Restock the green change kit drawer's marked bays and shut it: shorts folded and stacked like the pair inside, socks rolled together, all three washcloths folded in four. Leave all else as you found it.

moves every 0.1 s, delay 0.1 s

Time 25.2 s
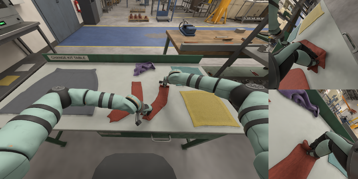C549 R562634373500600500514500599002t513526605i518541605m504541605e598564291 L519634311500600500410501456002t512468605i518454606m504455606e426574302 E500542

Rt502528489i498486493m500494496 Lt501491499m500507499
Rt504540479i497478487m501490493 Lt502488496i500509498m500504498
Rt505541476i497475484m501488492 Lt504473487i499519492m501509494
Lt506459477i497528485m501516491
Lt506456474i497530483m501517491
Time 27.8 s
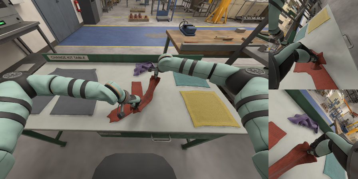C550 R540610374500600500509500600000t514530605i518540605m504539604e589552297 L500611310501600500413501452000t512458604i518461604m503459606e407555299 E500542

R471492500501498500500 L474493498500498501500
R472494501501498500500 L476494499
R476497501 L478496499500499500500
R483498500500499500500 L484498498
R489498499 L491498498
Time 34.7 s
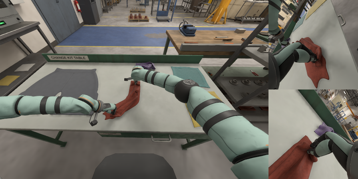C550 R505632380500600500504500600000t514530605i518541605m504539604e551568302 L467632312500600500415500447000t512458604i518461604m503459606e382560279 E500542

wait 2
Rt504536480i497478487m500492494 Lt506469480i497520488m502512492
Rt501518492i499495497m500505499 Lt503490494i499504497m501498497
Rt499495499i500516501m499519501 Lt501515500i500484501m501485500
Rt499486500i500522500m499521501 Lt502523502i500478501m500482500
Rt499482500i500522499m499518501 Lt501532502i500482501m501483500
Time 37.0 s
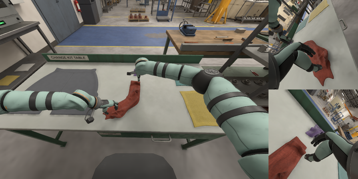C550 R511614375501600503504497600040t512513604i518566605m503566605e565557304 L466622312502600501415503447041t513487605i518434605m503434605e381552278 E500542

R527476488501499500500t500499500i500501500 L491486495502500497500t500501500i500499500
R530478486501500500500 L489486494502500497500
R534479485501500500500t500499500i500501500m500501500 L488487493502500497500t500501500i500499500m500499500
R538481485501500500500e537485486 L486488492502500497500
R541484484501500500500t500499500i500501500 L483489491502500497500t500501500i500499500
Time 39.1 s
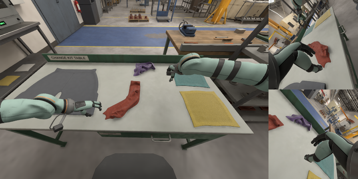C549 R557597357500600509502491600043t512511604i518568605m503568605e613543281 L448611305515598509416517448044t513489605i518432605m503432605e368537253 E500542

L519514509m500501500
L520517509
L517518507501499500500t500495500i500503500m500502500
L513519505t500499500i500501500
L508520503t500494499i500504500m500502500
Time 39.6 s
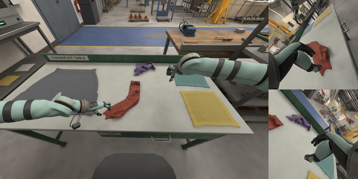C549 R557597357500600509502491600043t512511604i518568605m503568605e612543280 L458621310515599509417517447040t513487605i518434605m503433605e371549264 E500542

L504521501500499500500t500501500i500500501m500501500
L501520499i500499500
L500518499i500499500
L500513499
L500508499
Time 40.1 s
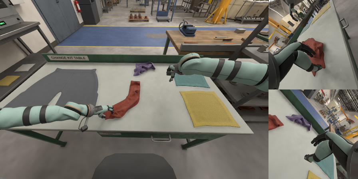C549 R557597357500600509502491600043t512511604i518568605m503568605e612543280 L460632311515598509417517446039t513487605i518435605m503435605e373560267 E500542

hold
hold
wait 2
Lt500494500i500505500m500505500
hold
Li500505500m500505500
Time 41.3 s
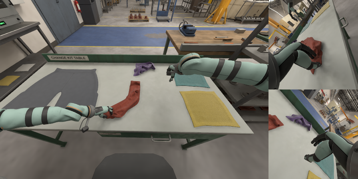C549 R557597357500600509502491600043t512511604i518568605m503568605e612543280 L460634311515598509417517446021t513477605i518444605m503444605e374562267 E500542

Lt500495500i500506500m500505500
Lt500494500i500506500m500506500
Lt500494500i500506500m500506500
Lt500494500i500506500m500506500
Lt500494500i500507500m500506500
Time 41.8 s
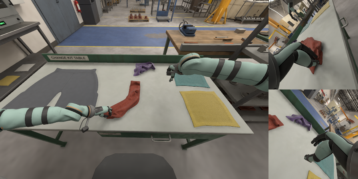C549 R557597357500600509502491600043t512511604i518568605m503568605e612543280 L460634311515598509417517447005t513470605i518452606m503452606e374562267 E500542

Lt500494500i500507499m500506500
Lt500494499i500507498m500506499
L501500499t500493499i500506498m500506499
Lt501487495i499509497m501504498
L500499499t503473487i497517492m501508495
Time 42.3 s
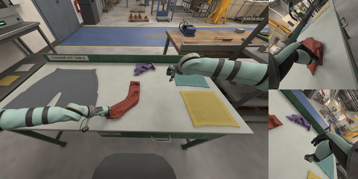C549 R557597357500600509502491600043t512511604i518568605m503568605e612543280 L460634311515598509417517446000t512465605i518458605m503460606e374563267 E500542

Lt506461476i496526485m502512492
L500499499t507462476i496526484m501513492
Li496523485m502512492
L500500499
hold
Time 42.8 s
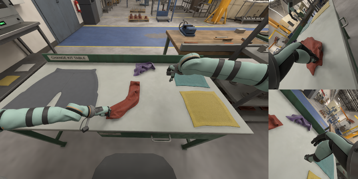C549 R557597357500600509502491600043t512511604i518568605m503568605e612543280 L460634311515598509417517446000t511458603i518462604m503461605e374563267 E500542

hold
hold
hold
L500500499
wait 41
L501498499499500501500
L501495499498500503500
L503491501496500506500
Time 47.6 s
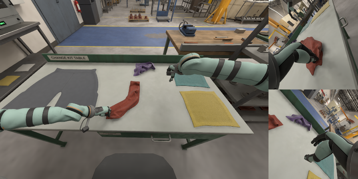C549 R557597357500600509502491600043t512511604i518568605m503568605e612543280 L460634311514599509417516446000t511457603i518462604m503461605e374563267 E500542

L504489502494500509500
L506488502492500512500e515480527
L507487503491500513500
L507488504491500514500
L508490504491500514500
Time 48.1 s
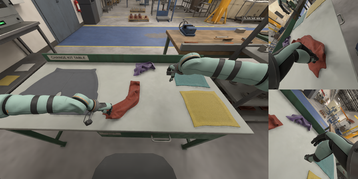C550 R557597356500600509502491600043t512511604i518568605m503568605e612543280 L461629311496600497416495446000t511457603i518462604m503461605e380554278 E500542

L509492504491500514500t501506501i500496501m500497501
L509493505491500514500t500506501i501496502
L511495506491500513500t500502499i501499500m500499500
L511496506491500513500t500499499
L510498506491500514500t500500499
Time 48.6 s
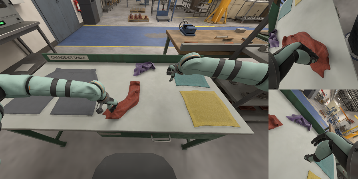C550 R557597356500600509502491600043t512511604i518568605m503568605e612543280 L465625314470593480422464449000t511460603i519458605m503459605e395547292 E500542

L510500506491500514500
L511503506491500513500t499500499i500501500m499500500
L511505506492500513500
L509506505493501512500
L508506504493501510500t499500500i500501500m500499501
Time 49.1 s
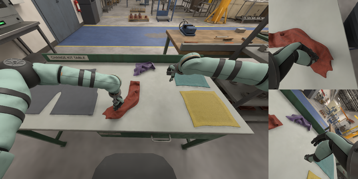C550 R557597356500600509502491600043t512511604i518568605m503568605e612543280 L470626317447577465435436458000t511460602i520458605m502459605e415545303 E500542

L506505503495500507500
L503503501498500504500t499501500
hold
L499499499500500500500i500499500
Li501500500
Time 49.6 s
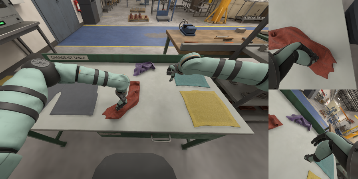C550 R557597356500600509502491600043t512511604i518568605m503568605e612543280 L473629319438567460443426464000t511461602i520459605m502459605e426547305 E500542

Li501500500
Li500499500
Li500499500
L498499499
Lt499500499
hold
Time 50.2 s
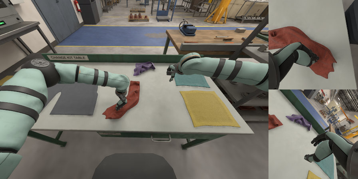C550 R557597356500600509502491600043t512511604i518568605m503568605e612543280 L473629319438567460443426464000t511461602i520460605m502459605e426547305 E500542

hold
hold
L498497498501500499500t499501500i501497501m499498501
L497495497502500497500t498504501i501495502m499496501
L495493496504500494500t498510501i502489503m499491501
L493491495505500492500t499508501m499494501
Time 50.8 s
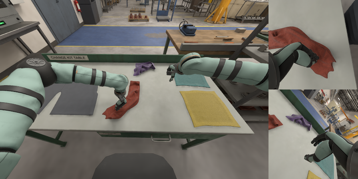C550 R557597356500600509502491600043t512511604i518568605m503568605e612543280 L472628318440570461441429462000t510463602i521458606m502457606e423547305 E500542

L491491494506501490500t500511501i500490501m500491500
L490491493508501488500t501504501i498497499m501497500
L490492493508501488500t501507501i498493499m501493500
L491494493507501488500t501502501i499498499m501498500
L492496493507500488500t501507500i499493499m501493499
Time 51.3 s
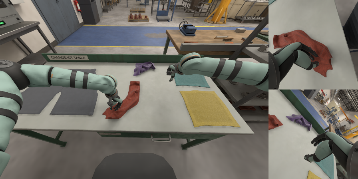C550 R557597356500600509502491600043t512511604i518568605m503568605e612543280 L468624316456585473427448455015t510475603i520447606m502447606e407544299 E500542

L492497494508500488500t501502500i499498499m501498499
L492497494508501488500t501507501i499493500m501493500
L492498494507501488500t501502501i499498500m500497500
L492501495507501488500t502507501i499493500m500493500
L492504495507500488500t501508500i499492499m500492499
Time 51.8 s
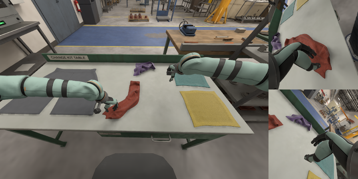C550 R557597356500600509502491600043t512511604i518568605m503568605e612543280 L464624314477596486417473451028t512481604i518441606m503441606e391547289 E500542

L493508495508500488500
L493512495508500488500t500505500m500495500
L495513496506500490500i500498500
L497513498504500493500
L499512499502500496500
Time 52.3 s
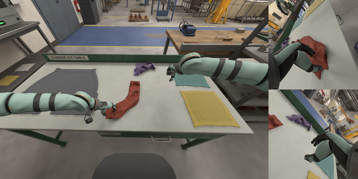C550 R557597356500600509502491600043t512511604i518568605m503568605e613543280 L462630312498600499414498449044t512489605i518433605m503432605e380555278 E500542

L500511499
L501507499
L501503499
L500503498
Lm501499501
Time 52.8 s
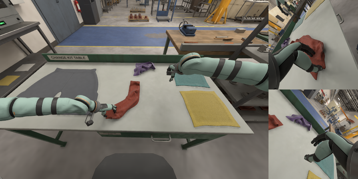C549 R557597356500600509502491600043t512511604i518568605m503568605e612543280 L462634313501600500414501449043t512489605i518433605m503433605e380559277 E500542

Li500499501
hold
Lt500497500i500502501m500502501
Lt500495500i500505500m500504500
Lt500495500m500505500
L499503499t500495500i500506500m500505500
Lt500495500i500505500m500504500
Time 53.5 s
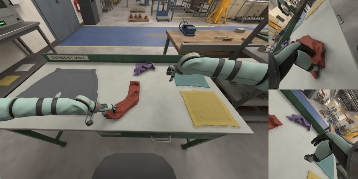C550 R557597357500600509502491600043t512511604i518568605m503568605e612543280 L462634313502600501414502449036t512485605i517436605m503436605e379559277 E500542

Lt500495500i500505500m500504501
Lt500495500i500505500m500504501
Lt500495500i500505500m500504500
Lt500495500i500505500m500505500
Lt500495500i500505500m500505500
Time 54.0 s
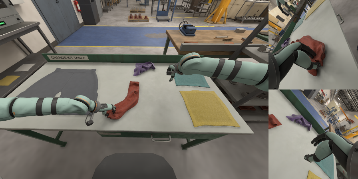C550 R557597357500600509502491600043t512511604i518568605m503568605e612543280 L462634313501600501414502449024t513478605i517442605m503442605e379559277 E500542

Lt500495500i500505500m500504500
Lt500495499i500505500m500504500
Lt500494499i500505500m500504500
Li500505500m500504500
Lt500496500i500505500m500504500
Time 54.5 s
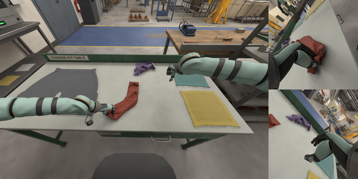C550 R557597357500600509502491600043t512511604i518568605m503568605e612543280 L462634313501600500414501449010t512472604i517449605m503448605e379559277 E500542

Lt500496500i500505500m500504501
Lt500496500i500499500m500504501
Lt501494500m500504501
Lt501493500m500505500
Lt501492499m500503500
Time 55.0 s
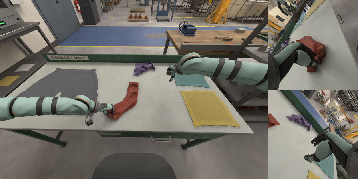C550 R557597357500600509502491600043t512511604i518568605m503568605e612543280 L462634313501600500414501449005t512470605i517451605m503454605e379559277 E500542

Li501500500m500501500
Lt502481492i500510496m501506497
Lt504468483i499519491m501511494
Lt506461474i498525487m501514492
Lt506462475i498523488
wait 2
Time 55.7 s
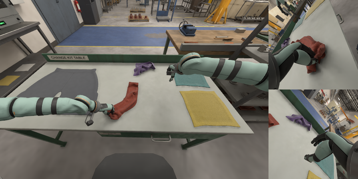C550 R557597357500600509502491600043t512511604i518568605m503568605e612543280 L462634313501600500414501449000t513465605i518453604m503455605e379559277 E500542

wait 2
L499501499499500502500
L500498499498499503500
L501493500497499504500
L503488501496499506500
L504485501496498508500
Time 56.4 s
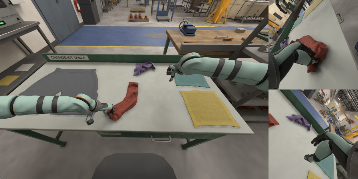C550 R557597356500600509502491600043t512511604i518568605m503568605e612543280 L462633313497600498415496448000t513464604i518453605m503457604e381557278 E500542

L506485502495498509500t506464476
L507488503493499511500e521484523
L508491504492499512500
L510492506491499513500
L511493507491500514500
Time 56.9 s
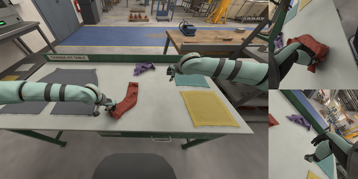C550 R557597356500600509502491600043t512511604i518568605m503568605e612543280 L465627314479597486419475448000t513464604i518453605m503457604e390549288 E500542

L511494507491500514500
L512496507491500513500
L512498507491500513500
L512501507492500514500i498524487
L512504507492500514500
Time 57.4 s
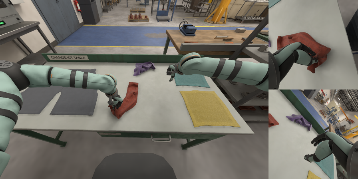C550 R557597356500600509502491600043t512511604i518568605m503568605e612543280 L470624318455584470429446455000t513464604i518452605m503457604e409545300 E500542

L511507506491500513500
L510508506492501511500
L509508505494501510500
L506505503496500507500
L503503501498500504500
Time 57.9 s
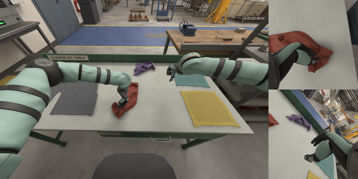C550 R557597356500600509502491600043t512511604i518568605m503568605e612543280 L476628321436565459445424465000t512464604i518452605m503457604e430548306 E500542

L501501500
hold
hold
hold
hold
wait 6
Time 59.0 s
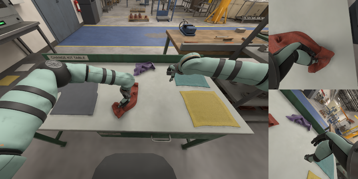C550 R557597356500600509502491600043t512511604i518568605m503568605e612543280 L477629322434562458448421466000t512464604i518452605m503457604e434549307 E500542

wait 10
L501502500
L502504501
L501502500
L500500499
L499499499500500500500
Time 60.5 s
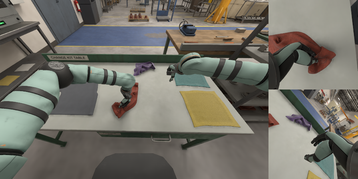C550 R557597356500600509502491600043t512511604i518568605m503568605e612543280 L478630322434562458448421467000t512464604i518452605m503457604e435550307 E500542

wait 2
Lt506464477m501511494
Lt504474485i499516492m501506496
Lt501496497i499502498m500495500
Lt500512500i500492500m499488501
Lt500515500i500491500m500486501
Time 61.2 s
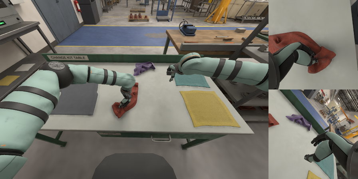C550 R557597356500600509502491600043t512511604i518568605m503568605e612543280 L477630323434562458448421467000t513465604i518451604m504454604e435550307 E500542

Lt500516501i500491501m500488501
Lt500508501i500496501
Lt500502501m500493501
Lt500499500i500501500
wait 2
Lm499494502
hold
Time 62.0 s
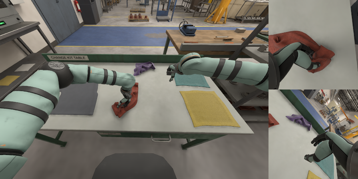C550 R557597356500600509502491600043t512511604i518568605m503568605e612543280 L478630323434562458448422466022t513478604i518443605m503444605e435550307 E500542

Lm499493502
hold
L501499500
L503497502
L506494504
L508491504t500502500i500498500m500494501
L507487503503500496500
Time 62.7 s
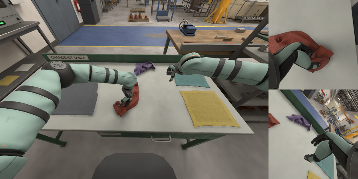C550 R557597356500600509502491600043t512511604i518568605m503568605e612543280 L480628324434562458448421467024t513478604i518443605m503439606e437550307 E500542

L504483502505500492500t500503500i500497500m501499499
L501481501506500490500m501502499
L500483500506500490500t500502500i500498500
L500487499505500493500m500502500
L499491499503500496500
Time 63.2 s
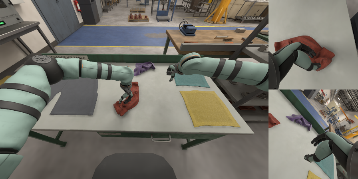C550 R557597356500600509502491600043t512511604i518568605m503568605e612543280 L482621326444575464437434460029t512481604i518440605m504438605e430545306 E500542

hold
hold
hold
hold
L499498499501500498500
L498498498502499497500
